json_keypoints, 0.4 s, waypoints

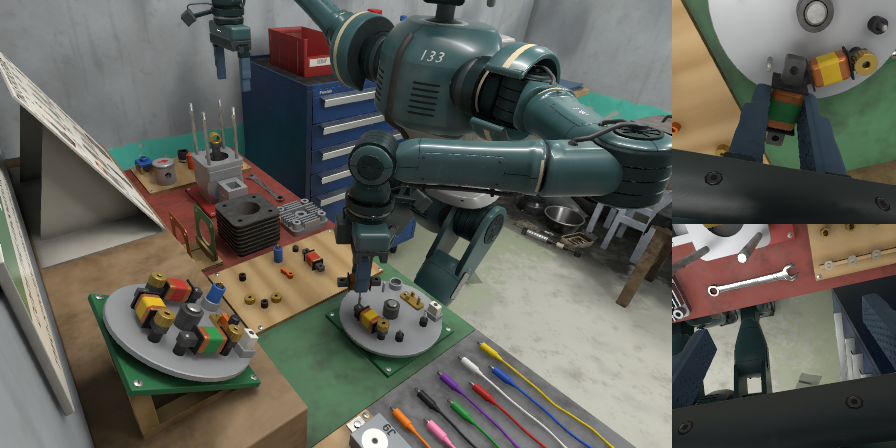R 356 -322 259, 0 0 -100, 0 -100 0, 110. L 436 245 89, 1 -1 -100, 53 85 0, 21. Base. Camera 805 614 525, -54 -64 -54, -78 62 5
{"right": {"points": [356.5, -322.2, 379.0, 356.5, -257.1, 259.1, 356.4, -387.1, 258.9]}, "left": {"points": [434.8, 246.0, 209.1, 446.9, 262.8, 89.1, 424.9, 227.8, 89.1]}, "base": [0.0, 0.0, 0.000]}

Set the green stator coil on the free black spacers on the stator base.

{"right": {"points": [356.4, -322.0, 379.4, 356.5, -257.0, 259.4, 356.4, -387.0, 259.4]}, "left": {"points": [396.0, 325.4, 202.4, 397.0, 334.7, 82.3, 395.9, 314.6, 82.5]}, "base": [-0.2, 0.2, 0.000]}
